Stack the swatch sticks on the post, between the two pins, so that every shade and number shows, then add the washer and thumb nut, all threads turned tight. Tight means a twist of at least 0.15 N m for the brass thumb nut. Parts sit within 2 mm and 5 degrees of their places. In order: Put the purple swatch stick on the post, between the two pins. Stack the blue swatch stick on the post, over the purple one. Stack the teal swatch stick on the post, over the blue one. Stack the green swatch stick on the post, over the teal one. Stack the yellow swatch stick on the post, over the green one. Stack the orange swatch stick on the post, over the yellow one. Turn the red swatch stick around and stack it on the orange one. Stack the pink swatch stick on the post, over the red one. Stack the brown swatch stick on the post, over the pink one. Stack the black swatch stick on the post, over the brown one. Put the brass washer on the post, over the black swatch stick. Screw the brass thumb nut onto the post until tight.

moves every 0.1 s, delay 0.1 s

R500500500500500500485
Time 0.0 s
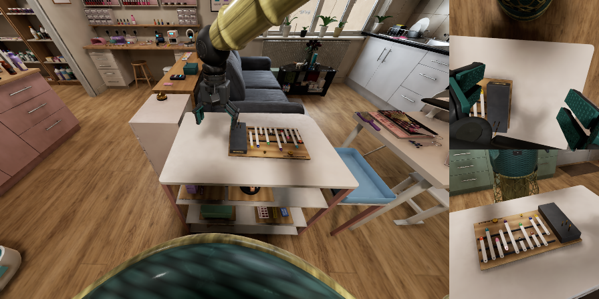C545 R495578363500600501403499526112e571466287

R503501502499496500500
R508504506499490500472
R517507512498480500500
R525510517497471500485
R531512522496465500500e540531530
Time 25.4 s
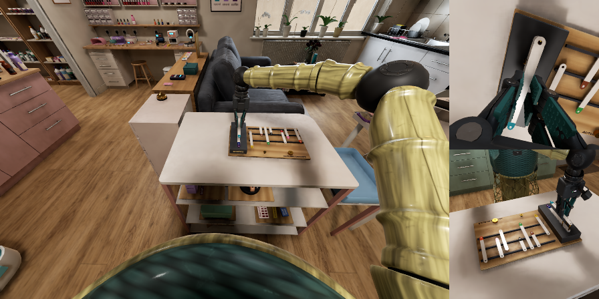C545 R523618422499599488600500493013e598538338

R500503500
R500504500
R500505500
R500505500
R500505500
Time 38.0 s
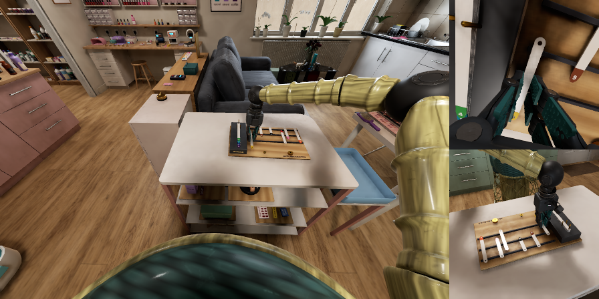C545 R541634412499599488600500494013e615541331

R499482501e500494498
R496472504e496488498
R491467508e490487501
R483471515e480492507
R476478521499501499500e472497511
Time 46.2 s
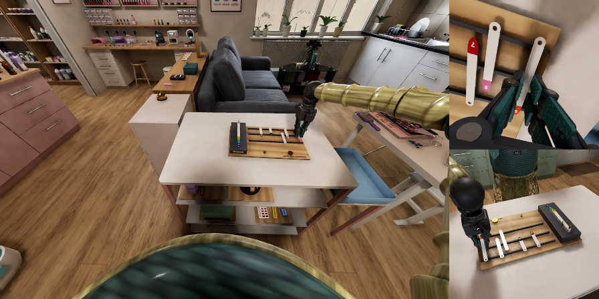C545 R608631419499599488600500492013e642546314

R464484501
R454488501
R451491501e481493513
R451492501e482497513
R451492501
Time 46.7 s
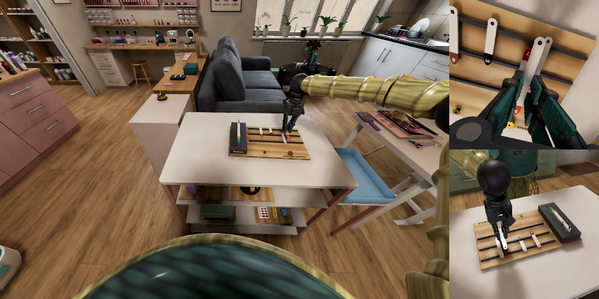C545 R585624420499599488600500492013e633541320

R451492501
R450491501
R450492501500499500500e476496514
R451492501e476498514
R451492501e474496513
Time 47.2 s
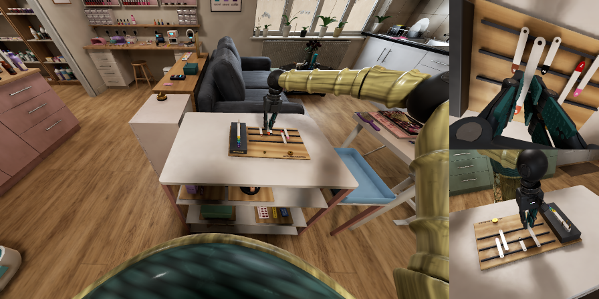C545 R558620421500599488600500493013e619538328

R451492501e472495513
R451492501e471496513
R454493501e472497512
R458495501e473498511
R462498501e476500509
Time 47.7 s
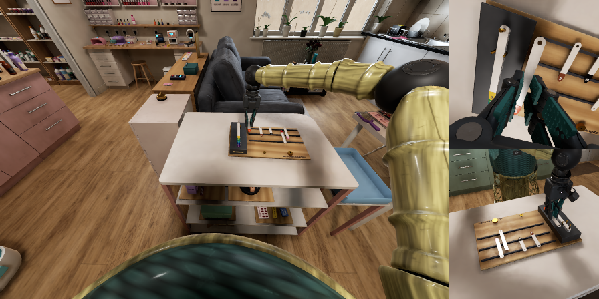C545 R532616421500599487600500493013e603536335

R471502501
R481507501
R491505500
R498502500
hold
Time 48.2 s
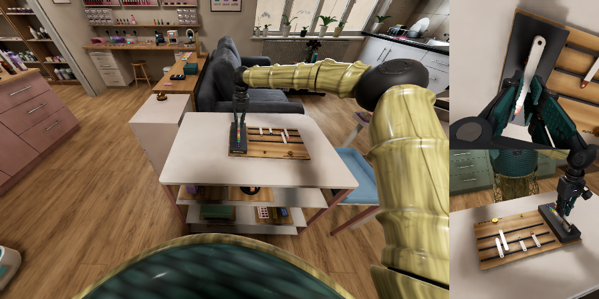C545 R523618422499599488600500493013e597537338

hold
hold
R500501500
R501502500
R501503500
R500503499
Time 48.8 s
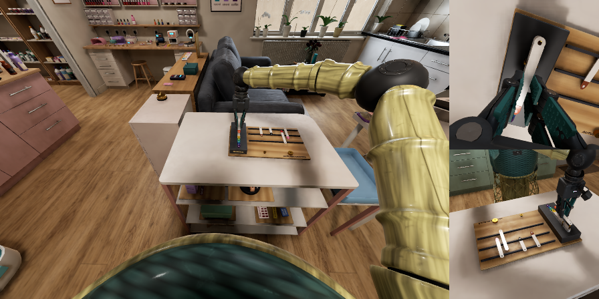C545 R523619422499599488600500493013e597537338

R500504499
R500504500
R500504500
R500504500
R500504500
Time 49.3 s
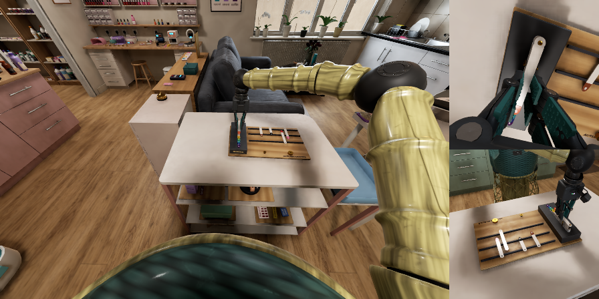C545 R523621422499599488600500493013e597538338

R499505500
R499505500
R500504499
R500504499
R500504500
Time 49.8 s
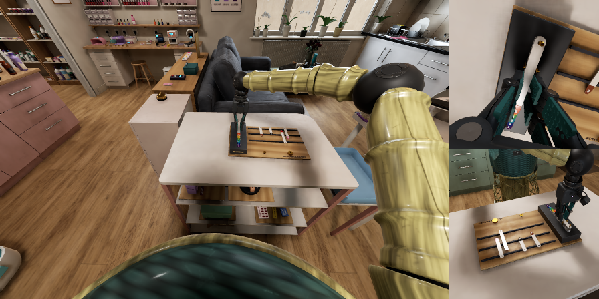C545 R523624422499599488600500493013e597539338

R500504500
R500503500
hold
hold
R499500500500500500510
R499500499500500500507
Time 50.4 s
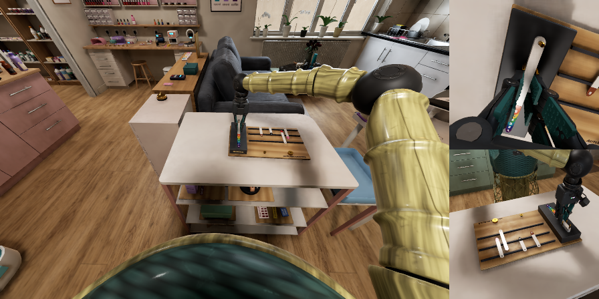C545 R523625422499599488600500493013e597540339

hold
hold
R500498500
R500493500
R501487500e502496498
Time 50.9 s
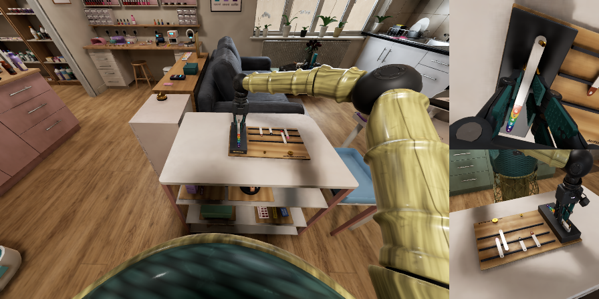C545 R523624422499599488600500493020e597539338

R505484500e506495496
R511486499500501500500
R518493498500506500500
R524500497499512500500
R527503497499521500500
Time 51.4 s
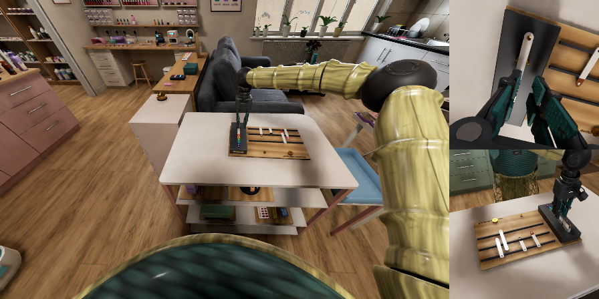C545 R529619421498599488599500487020e603536335

R529503498499530500500e524497488
R527502497500540500500e525494486
R528503497500549500500e524489484
R527502497499552500500e522485482
R527502497499553501500e520484482
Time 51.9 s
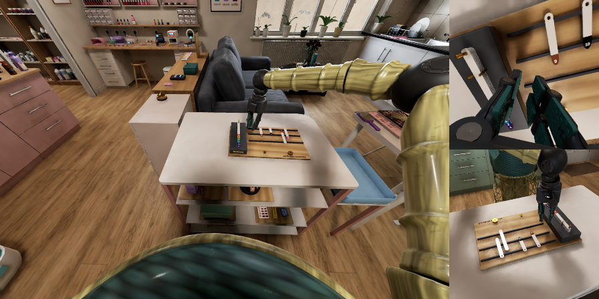C545 R544621420490599491566500425020e615531327

R527502498500554500500e517480481
R529502497500554500500
R527502497500554500500
R528502498500554500500e503473482
R527502498500554500500e498473484
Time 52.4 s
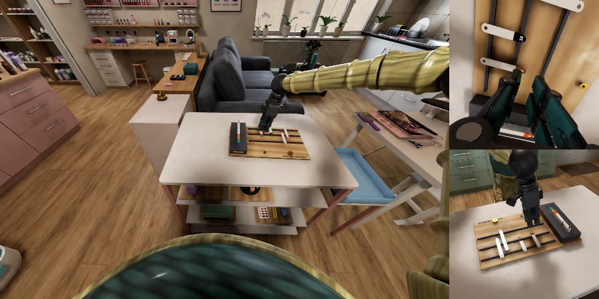C545 R560622418486599505470500404020e621519317

R528502497500554500500
R528502497500553500500
R528502497500551500500
R528502497500544499500e479475494
R528503497501535499500
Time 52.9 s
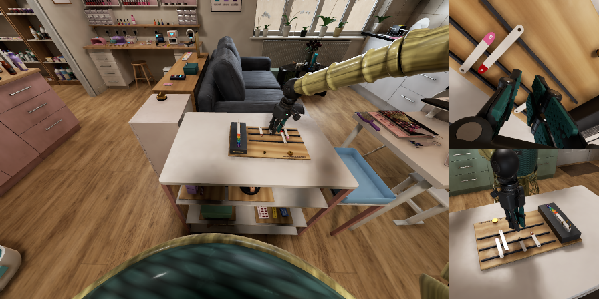C545 R575623417495599516404499472020e613503312

R527505498501525499500
R524507498500516500500
R516511498500508500500
R508515499
R502510500
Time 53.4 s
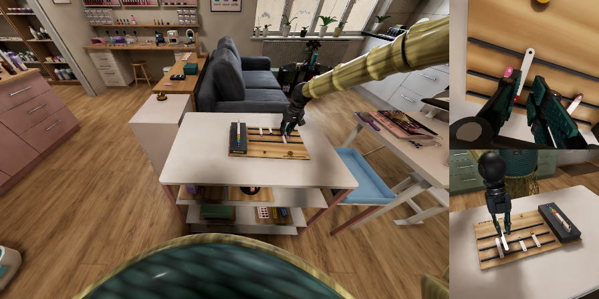C545 R587628415500598517400499507020e611501312

hold
hold
hold
R499505498504500499500
R499509495507500499500
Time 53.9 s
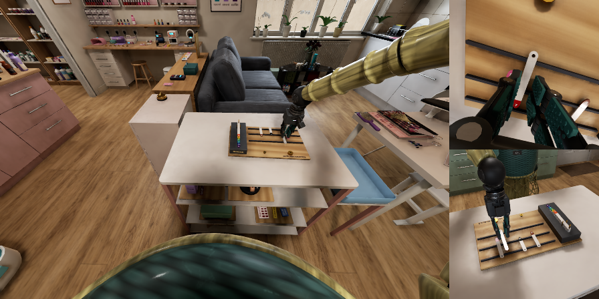C545 R588630415501598518400500507020e610501312

R498508496505500500500
R499506498
R500506500
R500503500
hold
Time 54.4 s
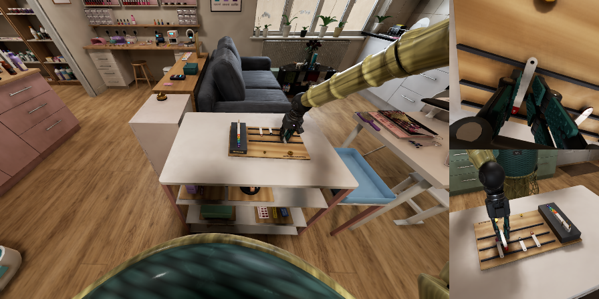C545 R587634414501597524400500507020e608500312

R499500500500500500490
R500500500
hold
hold
R499499500
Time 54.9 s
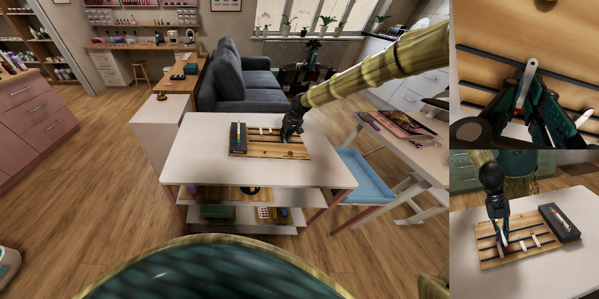C545 R588634414501597524400500507014e609500312

R498499500
R496498500e500500499
R495499500e499500500
R496500500e498499501
R497501500e498499501
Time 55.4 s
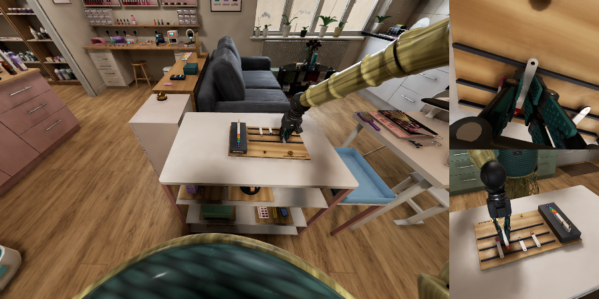C545 R586634414501597524400500507014e608500312

R499501500500500500510e499500500
R500500500500500500506
hold
hold
R499500501
R500501504498500500500
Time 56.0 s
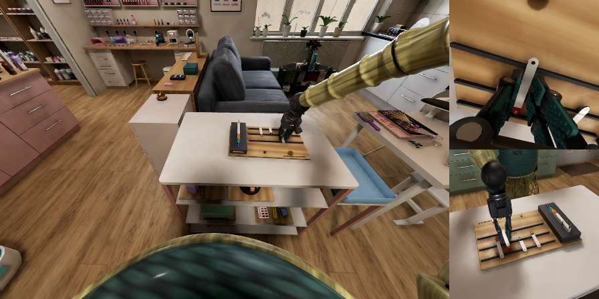C545 R586634414501597524400500507020e608500312

R500501508496500500500
R501501511495500500500
R500501511494500500500
R500500511495500500500
R500501509496500500500
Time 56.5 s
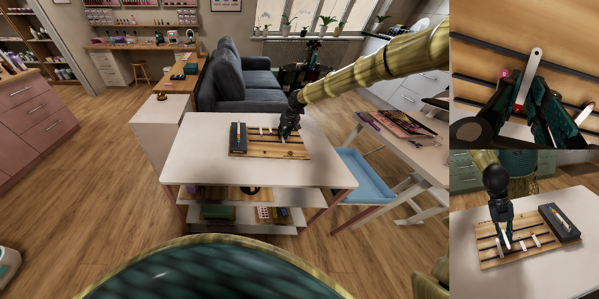C545 R586634419501599515400500507020e608507317

R500500505497500500500
hold
hold
R500500500501500500491
hold
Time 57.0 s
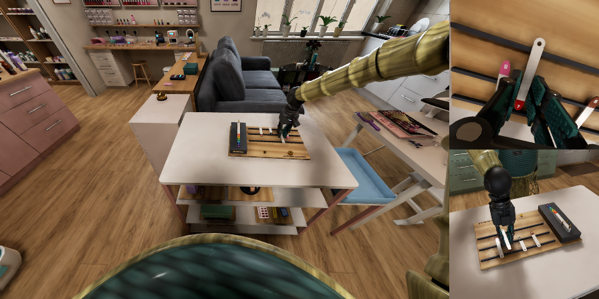C545 R586634421501599512400500506020e608508319

hold
hold
R499499500500500500493e504502500
R499492500
R500485500
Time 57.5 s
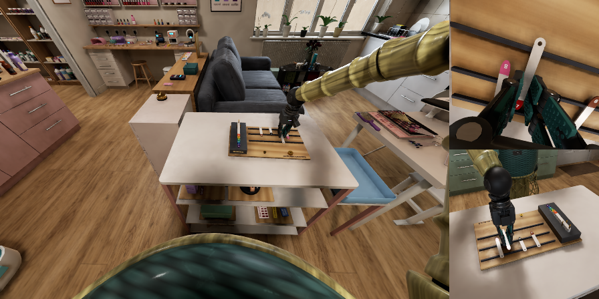C545 R586634421501599512400500507013e609508318

R496480500
R491480500499499500500
R482484500499495500500
R474489500500488500500
R470492500500478500500
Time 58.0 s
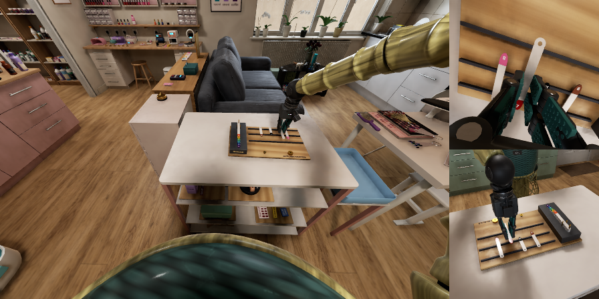C545 R580625421500599512400500501013e607504316

R470492500500470501500e511510501
R471492499500460501500e518516502
R471492499500452501500e520521503
R470491500500448501500e518524506
R470492500500447501500e513525509
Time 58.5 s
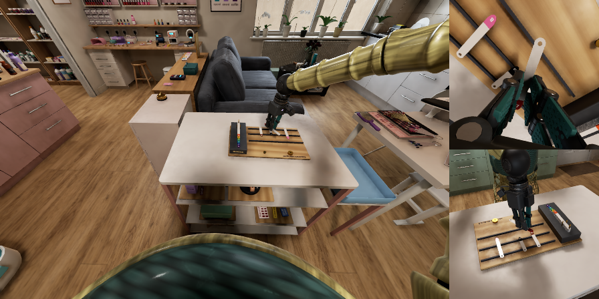C545 R564620421492599509424500435013e614513318

R470492500500446501500e508525511
R470493499500446501500e502525513
R471494500500445501500e496523515
R472496500500446500500e492522516
R472497501500446500500e488521517
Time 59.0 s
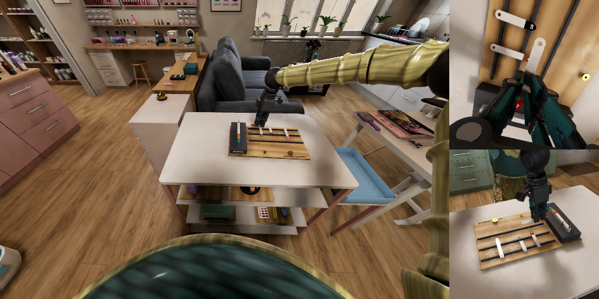C545 R548616421488599498517500401013e614525325

R472499501500446501500e484519517
R473499501500447501500e482517516
R474499501500449500500e480516516
R474500501500456500500e480513514
R474501501500464500500e479509512
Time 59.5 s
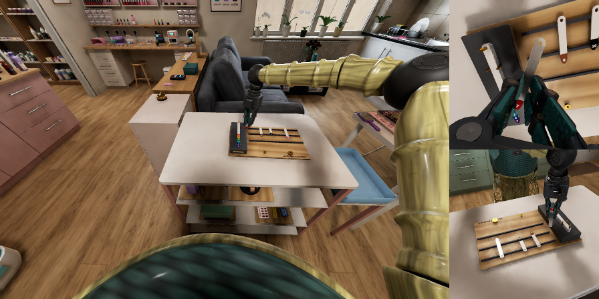C545 R533616422495599489591500459013e604535334

R476500502500475500500e481506509
R478500501500484500500
R487504500500492501500
R496507500
hold
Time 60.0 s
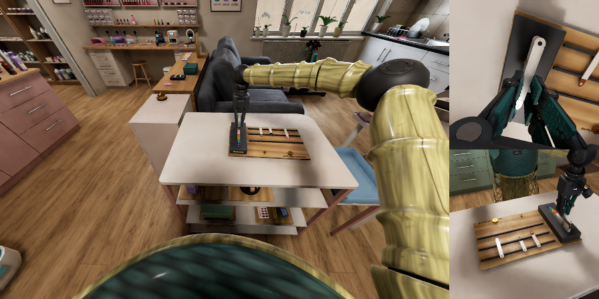C545 R523617422499599487600500493013e598537338

R500501500
hold
hold
hold
hold
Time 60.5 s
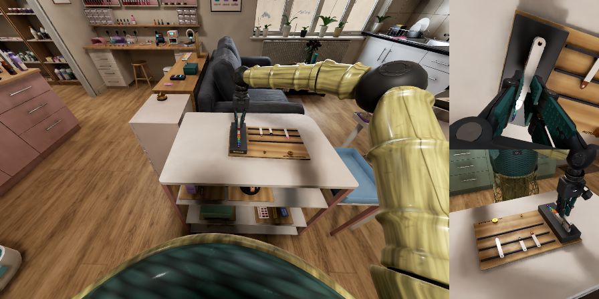C545 R523618422499599487600500493013e598538338

R500501500
R501502499
R501503499501500499500
R500503500
R499503500500500500500
R499504500
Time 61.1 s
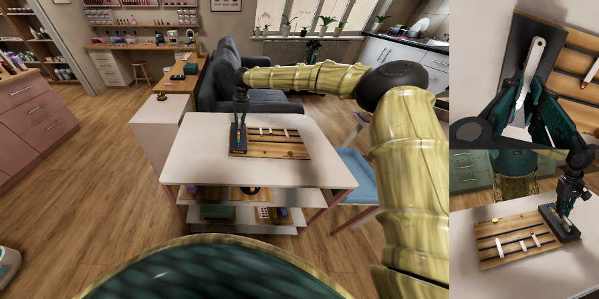C545 R523619422499599488600500493013e598538338

R500505500
R500505499
R500505499
R500505500
R500505500
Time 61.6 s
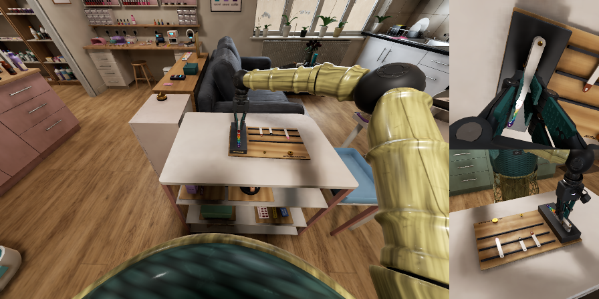C545 R523622422499599488600500493013e598539338

R500506500
R500505500
R500503499
hold
hold
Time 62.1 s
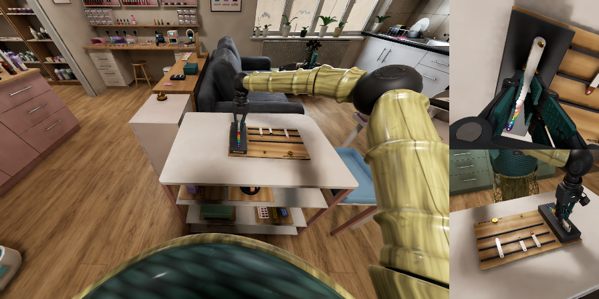C545 R523624422499599488600500493013e598540338

hold
R500500500500500500510
R500500500500500500507
hold
hold
R500499500
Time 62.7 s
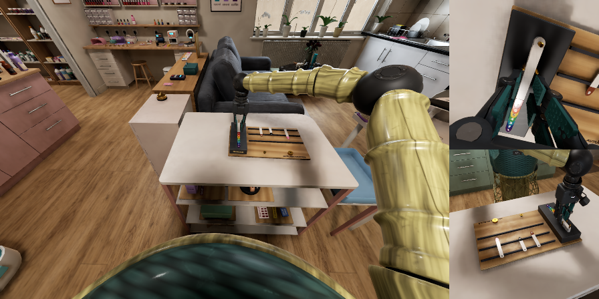C545 R523624422499599488600500493020e598540338

R503491500
R508483500e506494496
R523486500e516496493
R539497500e526500490
R549503501e530501488
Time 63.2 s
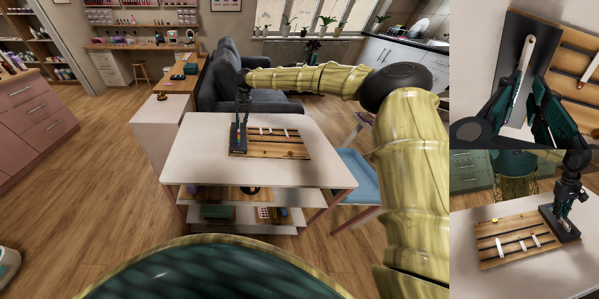C545 R531620422499599488600500493020e605538335

R552504501e531503487
R552504501e530504487
R552505500e529505487
R552505500e528505486
R553504501e526505486
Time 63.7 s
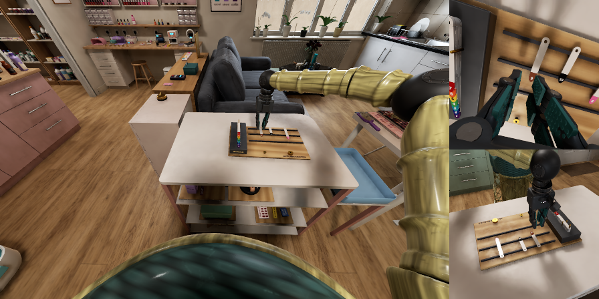C545 R559622422499599488600500493020e621540327

R553503501e524505487
R552504501e522504487
R551506501e521507488
R546507500e519508489
R532512500
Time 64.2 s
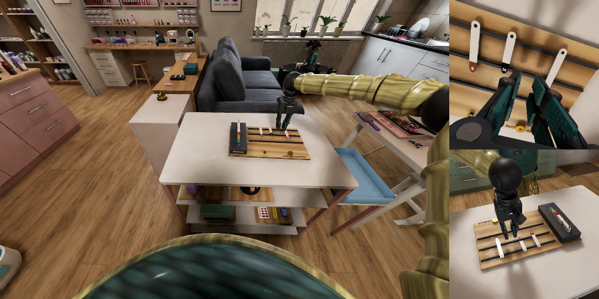C545 R588625423499599488600500493020e634544320

R516517500
R505513500
R501504500
hold
hold
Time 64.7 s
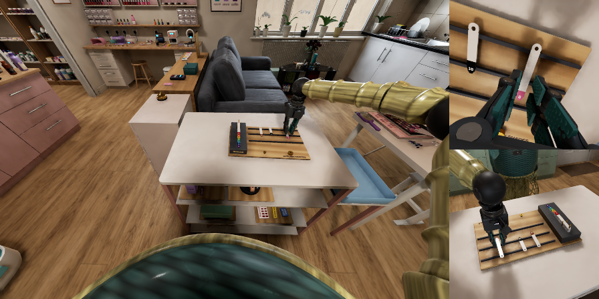C545 R595630423499599488600500493020e635546320

R499504496
R499508492
R499508494
R499507498
R499505500
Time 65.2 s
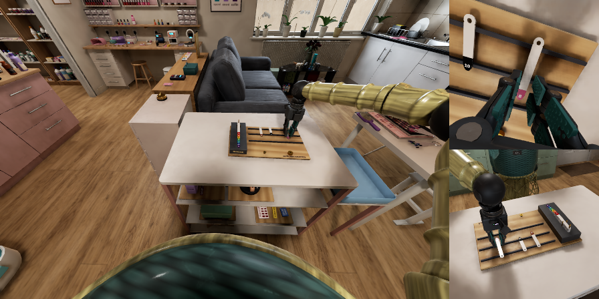C545 R594633420499599488600500493020e636547319

R500503500
hold
R499500500500500500490
R499500500
hold
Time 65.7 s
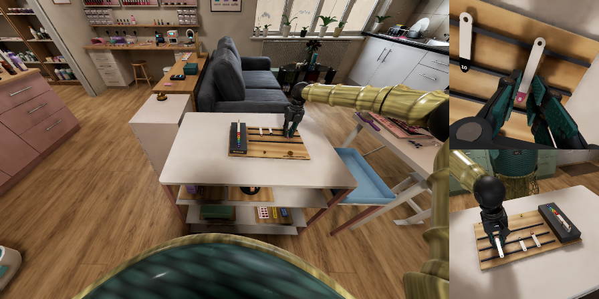C545 R594635420499599488600500493014e636547319

hold
R498494500500500500493
R496484500
R484478500e494491502
R466480500e487492508
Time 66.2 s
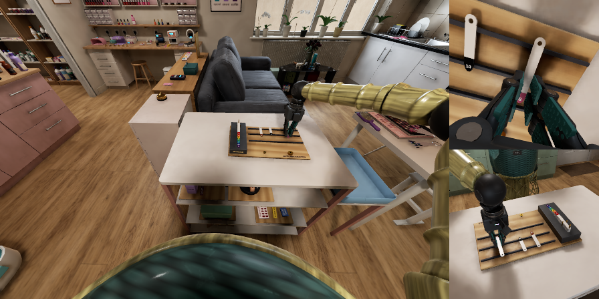C545 R593630420499599488600500493013e635544319

R453486500e480490512
R448489500e477491514
R447489500e475493515
R447489501e474493515
R448489501e473493515
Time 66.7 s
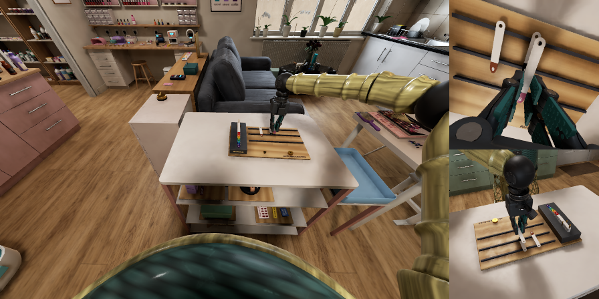C545 R567623421500599488600500493013e623539326

R448489501e471494515
R448489501e470495514
R447490500e468494514
R450491500e469495513
R454494501500500500500e471499512
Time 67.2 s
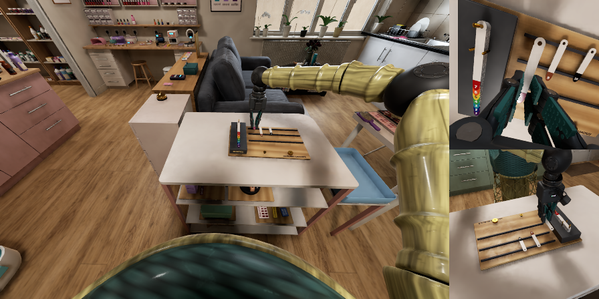C545 R538617421499599488600500493013e606536334

R463499501
R473505501
R484506500
R494504500
hold
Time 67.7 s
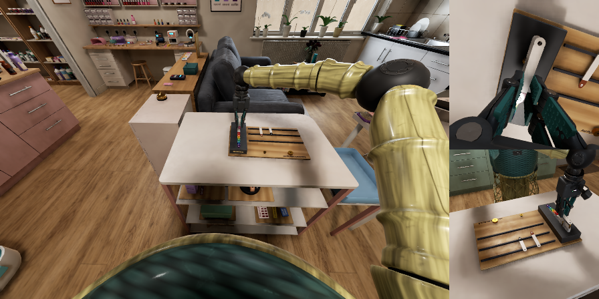C545 R523618422500599488600500493013e597537338

hold
hold
hold
R500501500
R500502500
R500503500
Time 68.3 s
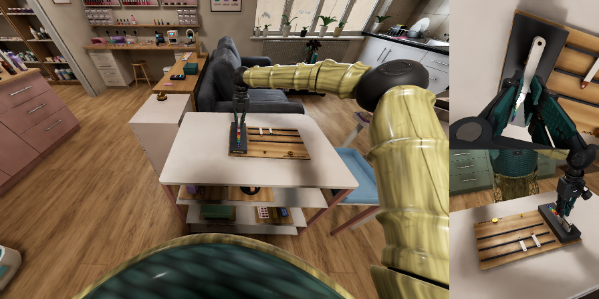C545 R523618422499599488600500493013e597537338

R500503500
R500504499
R500504499
R500504500
R500504500
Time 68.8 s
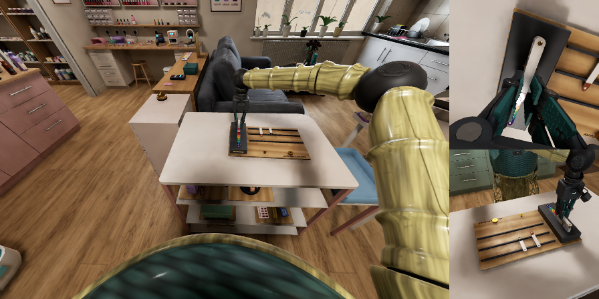C545 R523621422499599488600500493013e597538338

R500504500
R500504500
R500504500
R500504500
hold
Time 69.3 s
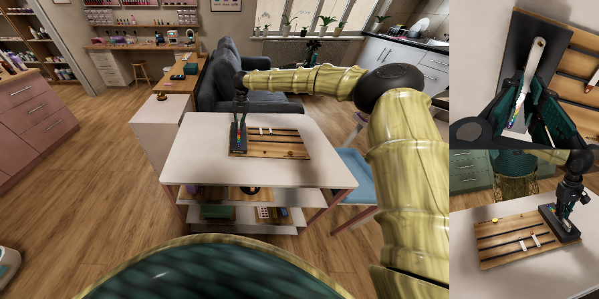C545 R523623422499599488600500493013e597539338

R500501499
hold
hold
R499500500
hold
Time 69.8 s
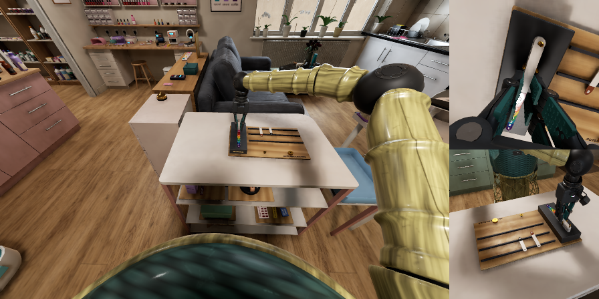C545 R523623422499599488600500493013e597539338

R500500500500500500510
R500500500500500500507
hold
hold
R502495500
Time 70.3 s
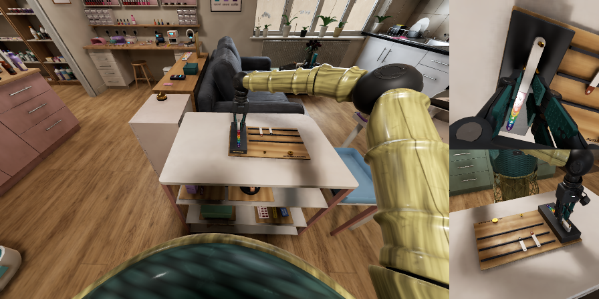C545 R523624422499599488600500493020e597539338

R507487500e506497497
R518488501e513498495
R532498503e520501493
R543506505e525504491
R548509505e527506490
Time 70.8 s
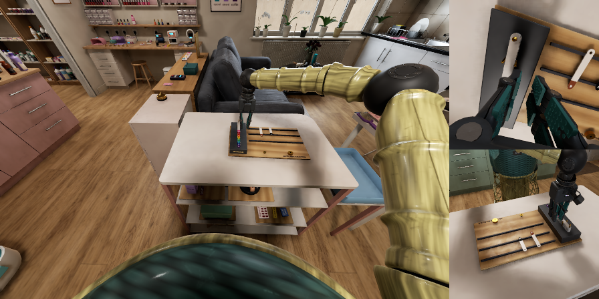C545 R536621423499599488600500493020e606539335

R548509504e527507490
R546511504e524507491
R536514503e518509494
R520518502
R507515501
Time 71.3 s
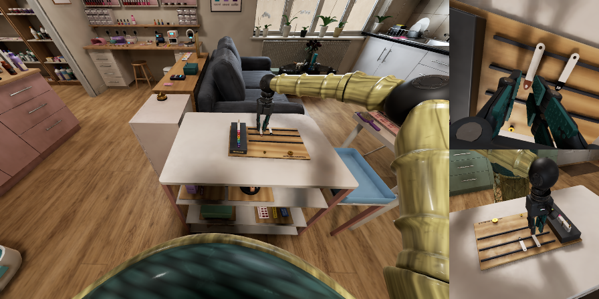C545 R557629425499599488600500493020e616544331

R501507500
hold
hold
hold
R500504496
R500507492
